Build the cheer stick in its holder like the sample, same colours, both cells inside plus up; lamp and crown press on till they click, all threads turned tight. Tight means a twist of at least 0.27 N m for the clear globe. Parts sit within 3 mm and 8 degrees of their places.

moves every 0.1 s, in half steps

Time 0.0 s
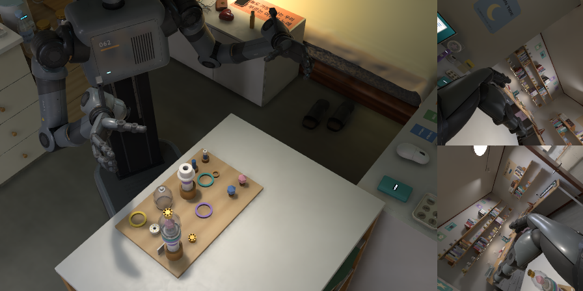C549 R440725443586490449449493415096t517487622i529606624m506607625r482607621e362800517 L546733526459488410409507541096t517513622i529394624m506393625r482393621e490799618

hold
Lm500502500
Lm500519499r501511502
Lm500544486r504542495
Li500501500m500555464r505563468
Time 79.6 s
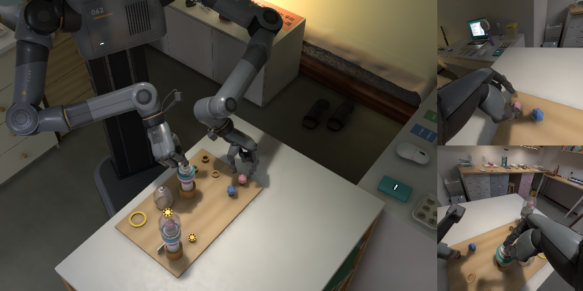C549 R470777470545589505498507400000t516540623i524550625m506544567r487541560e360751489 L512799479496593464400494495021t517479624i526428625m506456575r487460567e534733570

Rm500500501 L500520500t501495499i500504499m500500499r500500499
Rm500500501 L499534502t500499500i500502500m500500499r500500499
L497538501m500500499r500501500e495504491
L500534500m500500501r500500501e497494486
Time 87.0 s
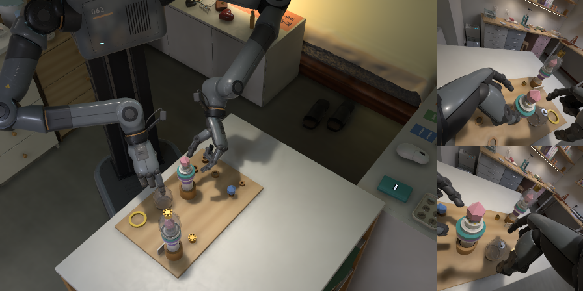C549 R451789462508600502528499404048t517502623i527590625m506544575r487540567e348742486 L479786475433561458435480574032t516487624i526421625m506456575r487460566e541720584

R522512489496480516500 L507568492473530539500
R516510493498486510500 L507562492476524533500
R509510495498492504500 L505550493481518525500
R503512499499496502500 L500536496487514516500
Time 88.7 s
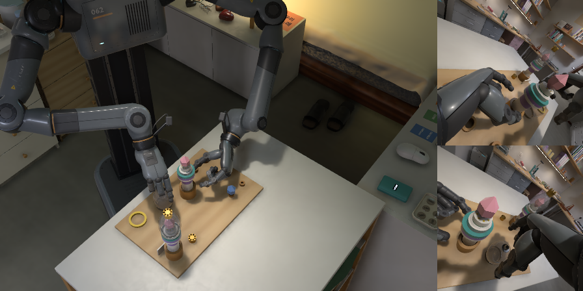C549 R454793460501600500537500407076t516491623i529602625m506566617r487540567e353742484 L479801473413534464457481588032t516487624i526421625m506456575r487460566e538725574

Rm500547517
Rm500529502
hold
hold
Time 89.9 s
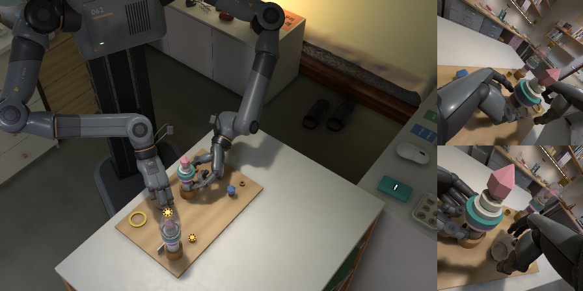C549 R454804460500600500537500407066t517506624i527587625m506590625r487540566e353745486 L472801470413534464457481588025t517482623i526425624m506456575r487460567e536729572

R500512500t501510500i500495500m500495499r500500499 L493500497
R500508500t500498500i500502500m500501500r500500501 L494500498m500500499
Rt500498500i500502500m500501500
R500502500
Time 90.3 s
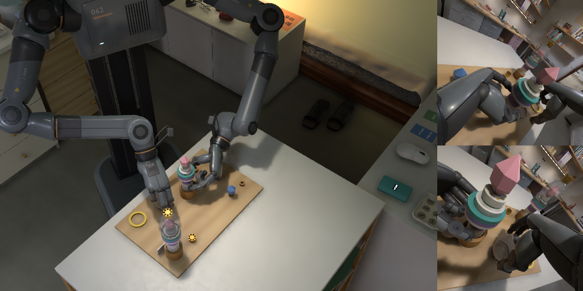C549 R454805460500600500537500407067t517505624i527589625m506589624r487540567e354746486 L471801470413534464457481588026t517483623i526425625m506456575r487460567e535730572

Rt500501499i500497500m500497500 Lt500497500i500502500
Rt500508500i499490500m500491500 Lt500495500i500504500
Rt500502500i500499500m500496500r500500499
Rt500511500i500495500m500494500r500500498 Lt500496500i500504500
Rt502525496i499488499m500488498r500500497 Lt500497500i500503500
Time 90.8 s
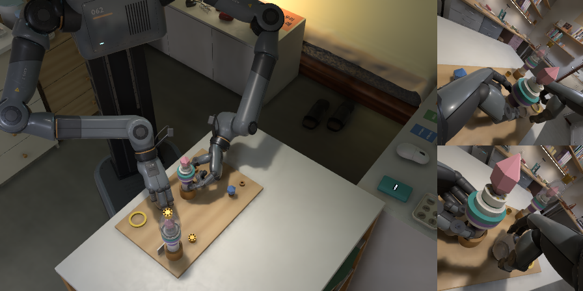C549 R454805460501600500537500407057t517510624i527584625m506583624r487540566e354746486 L471801470413534464457481588020t517478623i526429624m506456575r487460567e535730572

Rt503540490i498479497m500481495r500500497 Lt500497500i500503500
Rt504540488i498479496m500480494r500500497 Lt500502500i500503500
Rt504541487i498476495m500476493r500500497 Lt501487497i499513497m500500499r500500498
Rt504538488i498477496m500478494r500500497 Lt503471491i498526490m500500497r500500497
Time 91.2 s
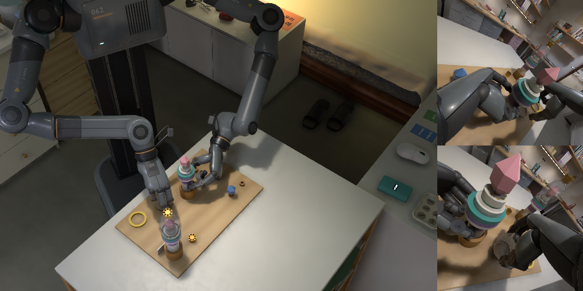C549 R454805460501600500537500407049t516515624i527581625m506581624r487540563e354746486 L471801470413534464457481588018t517478623i525432625m506456574r487460567e535730572

Rt503533491i499481497m500481496r500500497 Lt505459483i497536482
Rt502526494i499485498m500485497r500500497 Lt505461484m500500497r500500497
Rt502518497i499489499m500489498 Lt506460483i497537481m500500497r500500497
Rt502513498i499492499m500492498r500501497 Lm500500497r500500497
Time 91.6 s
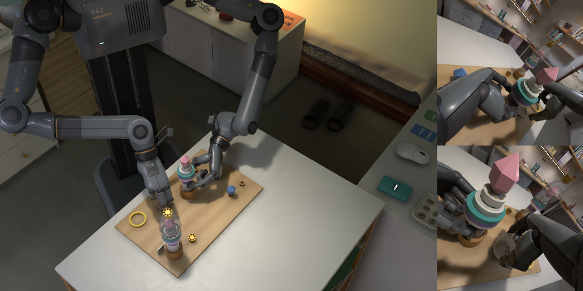C549 R454805460501600500537500407050t516514624i527580625m506581624r487540559e354746486 L471800470413534464457481588014t515474623i525433624m506456571r487460563e535729572

R500500500t502510499i500494500m500494499 Lm500500497r500500497
Rt501508500i500496500m500495500
R500496500t501513499i500493500m500493499r500502499 Lt508461483m500500497r500500497
R500472500t501521497i499490499m500490498r500501500
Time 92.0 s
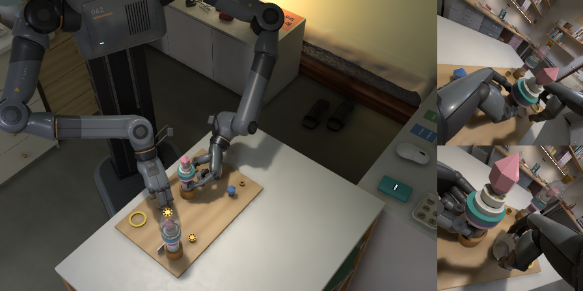C549 R454805460501600500537500407051t517513624i527580625m506581625r487542557e353746486 L471800470413534464457481588014t515474623i525433624m506456567r487460559e535729572

R501444498t501522497m500489498r500501500
R501412498i499489499e498468478 Lm500500497r500499499
R504390502499498502500e501458472
R506382502501490503500t502521496e498454473
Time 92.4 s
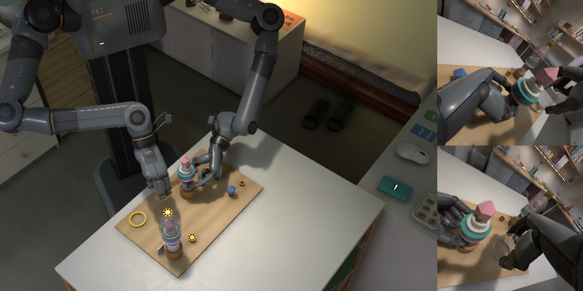C549 R454791460501600500537499407050t516513624i527580625m506581625r486543557e353740482 L471801470413534465457481588014t515474623i525433624m506456565r487459558e535729572

R506392502502476501500e489452478 Lm500499499r500499499
R506420500502444501500e466444484
R506446500502412501500e450436490
R504462502500396500500e453432494
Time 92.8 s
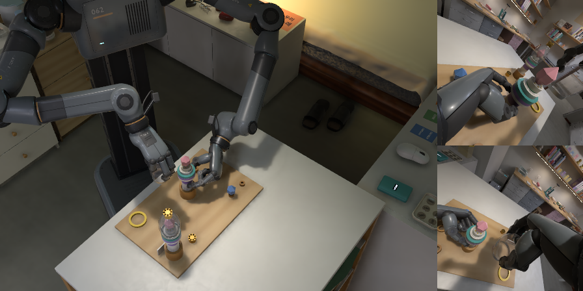C549 R455770461499600500570501428050t516513623i527580625m506581625r486543557e347728479 L471801470413534464457481588014t515474623i525433624m506455563r487458557e535729572

R504466502501394498500
R506468500503394499500
R507470499503396499500
R509472499503398499500
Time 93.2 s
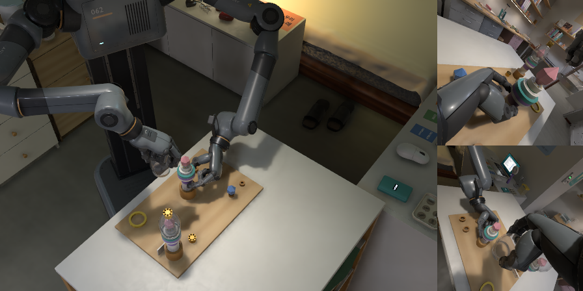C549 R456763461499600500600501498050t516513623i527580625m506581625r486543557e344715476 L471801470413534464457481588014t515474623i525433624m506455563r487458557e535729572

R510472502503398499500
R511474505503396499500
R511474505503394499500 Lt509461483r500499500
R513476505502392501500
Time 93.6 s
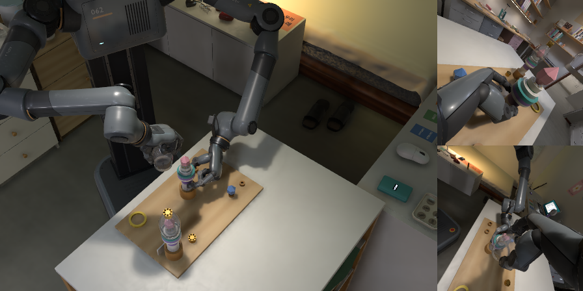C549 R458758462500600499574500567050t516514623i527580625m506581625r486543557e358714472 L471801470413534464457481588014t515474623i525433624m506455563r486458557e535729572

R517478507502394501500
R520482510502392501500
R521488513501394503500e620474504
R524496514501392503500e617446511
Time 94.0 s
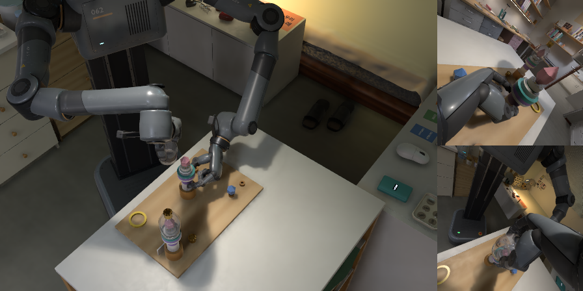C549 R461753464501600500504500600050t516514623i527580625m506581625r486543557e382712470 L471801470413534464457481588014t516474623i525433624m506455563r486457557e535729572

R526500515499394502500e607424518
R530504517499394502500e604416530 Le500500500
R531504515499394502500e597420542
R531508515500396500500e587430546
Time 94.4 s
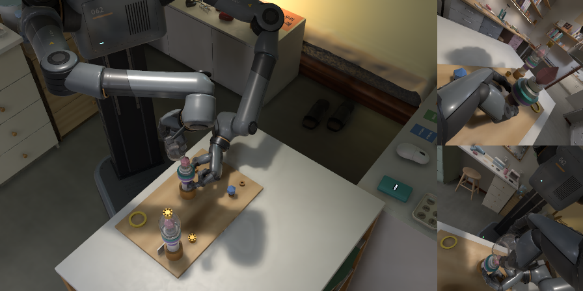C549 R466754468500600500440500580050t516514623i527580625m506581625r486543557e405695477 L471801470413534464457481588014t516474623i525433624m506455563r486457557e535729572

R529514514500402500500e563456541
R520530510500432500500e538492524
R507546505500468500500
R500554500
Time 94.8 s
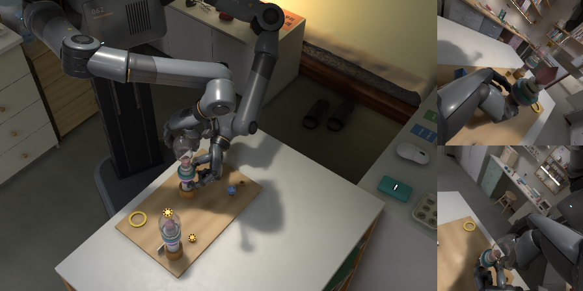C549 R471760470499600500405499531050t516514623i527580625m506581625r486543557e414692482 L471801470413534464457481588014t516474623i525433624m506455563r486457557e535729572

R501552498
R500542500
R499532502
R500522500
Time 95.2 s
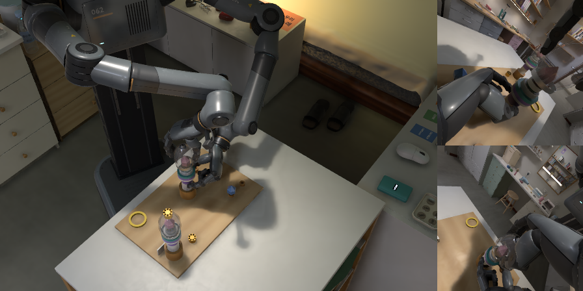C549 R471769470499600500405499531050t516514623i527580625m506581625r486543557e415697482 L471801470413534464457481588014t516474623i525433624m506455563r486457557e535729572

R500514500
R500506500
hold
hold
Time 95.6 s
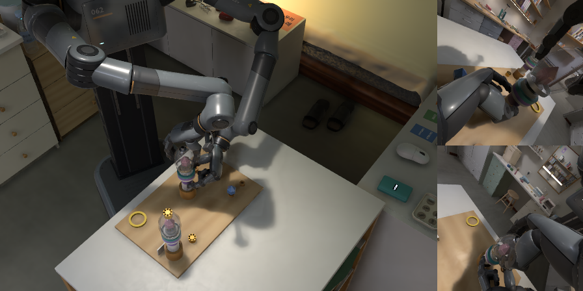C549 R471771470500600500405500531050t516514623i527580625m506581625r486543557e415698482 L471801470413534464457481588014t516474623i525433624m506455563r486457557e535729572

R500500500
R503504499
R504508500
R504508500
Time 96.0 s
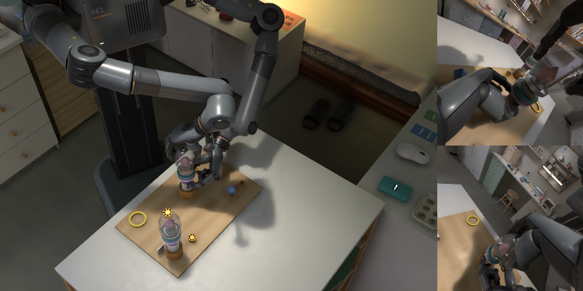C549 R472772470500600500405500531050t516514623i527580625m506581625r486543557e415699483 L471801470413534464457481588014t516474623i525433624m506455563r486457557e535729572

R503506499
R500506500
R498506499
R500506500e504498502
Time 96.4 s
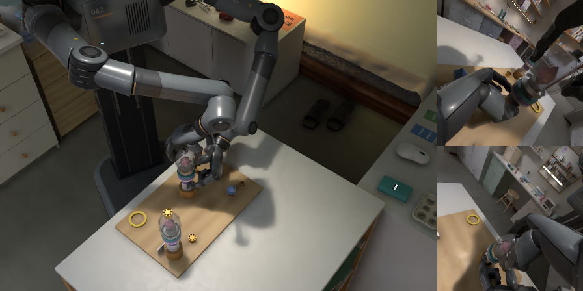C549 R472774470500600500405500531050t516514623i527580625m506581625r486543557e416700483 L471801470413534464457481588014t516474623i525433624m506455563r486457557e535729572

R500506500e504498502
R500506500e504498500
R500506500e503500499
Re500502500
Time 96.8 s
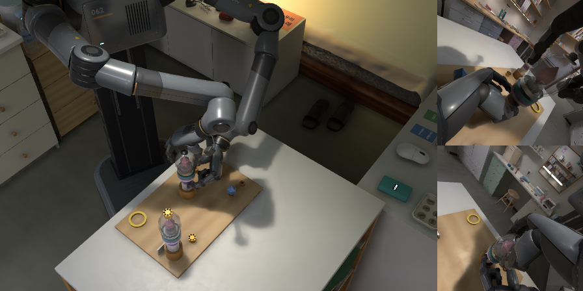C549 R472775470500600500405500531050t516514623i527580625m506581625r486543557e416700484 L471801470413534464457481588014t516474623i525433624m506455563r486457557e535729572

hold
hold
Rt503523496i499489498m500488496
Rt503525496i499488498m500487497e496514498
Re488528493
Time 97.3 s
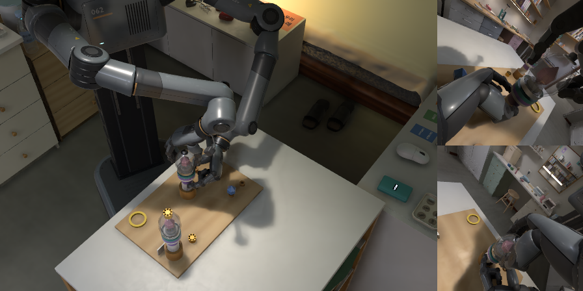C549 R472775470499600500405499531050t517513623i527580625m506580624r486543557e416701484 L471801470413534464457481588014t516474623i525433624m506455563r486457557e535729572

Re484544491
Re485546494
R498502499500514500500 Lt509461483
R500502500500534500500
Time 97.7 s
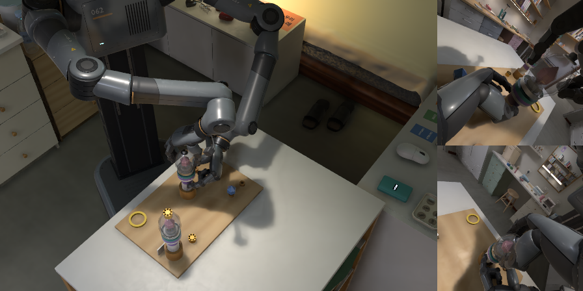C549 R472775470500600500406500534050t517513624i527580625m506580624r486543557e414708482 L471801470413534464457481588014t516474623i525433624m506455563r486457557e535729572

R500502500500560500500e495504496
R498504499500584500500
R499504497500602500500
R497504497501610498500e436506465
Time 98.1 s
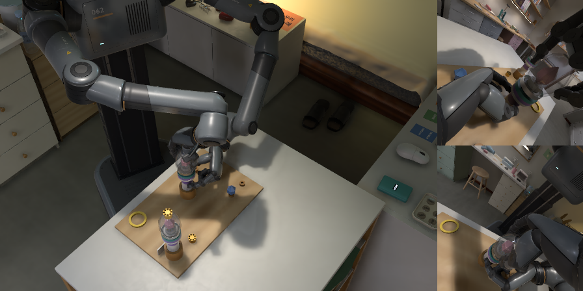C549 R472775470500600500440500580050t517513624i527580625m506580624r486543557e409710480 L471801470413534464457481588014t516474623i525433624m506455563r486457557e535729572

R496504498501614498500
R498504499500616500500e393502460
R498504499500616500500
R498504499501618498500e377490473
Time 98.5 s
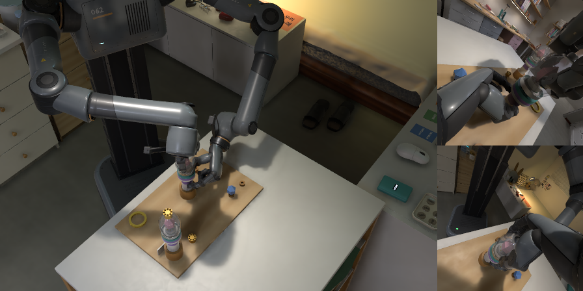C549 R472775470500600500520500598050t517514624i527580625m506580624r486543557e389710472 L471801470413534464457481588014t516474623i525433624m506455563r486457557e535729571

R498504499501616498500
R498504499501612498500e397468492
R497504501499600497500
R497504501498582499500
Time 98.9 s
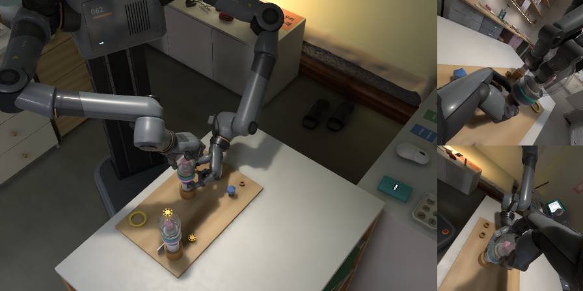C549 R472775470500600500580500560050t517514624i527580625m506580624r486543557e368704469 L471801470413534465457481588014t516474623i525433624m506455563r486457557e535729571

R497504501500568500500e469460502
R500504500500564500500e481456503
R499504502498562499500
R498504504498562499500
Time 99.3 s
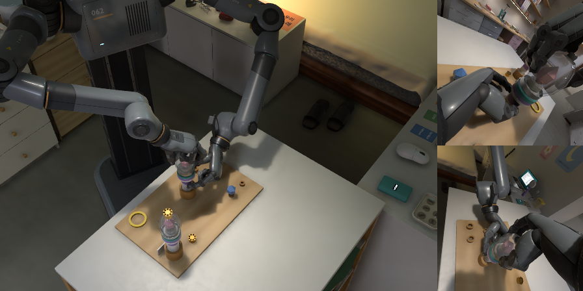C549 R472775470500600500600500507050t517514624i527580625m506580624r486543557e363697470 L471801470413534465457481588014t516474623i525432624m506455563r486457557e536730572

R499504502500564500500
R498504499500570500500
R499504502498590499500
R501504503498606499500
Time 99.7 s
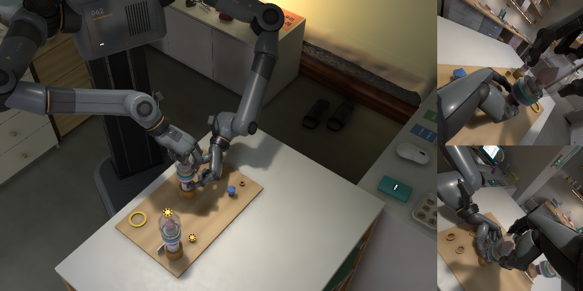C549 R472775470500600500589500454050t517514624i527580625m506580624r486543557e361707470 L470801470413534465457481588014t516474623i525433624m506455563r486457557e536730572

R502504501498614499500e563550500
R502504501499614502500
R502504501499608502500e592538507
R499504502497594501500t501517498i500492499m500491498
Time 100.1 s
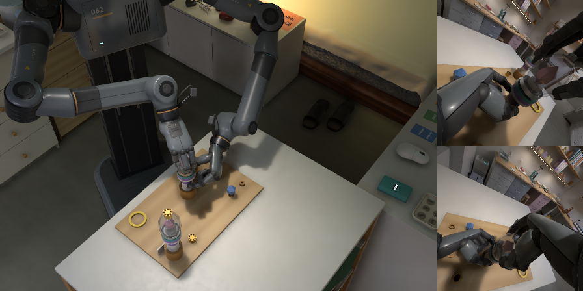C549 R472775470501600500527500404050t517514624i527580625m506580624r486543557e376716471 L471801470413534464457481588014t516474623i525432624m506455563r486457557e535729571

R499502502497574503500t500504500i500498500m500498500
R499502502499550502500t500499500i500501500m500501500
R499504502499524502500t500499500i500502500m500501500
Rt501498500i500502500m500502500
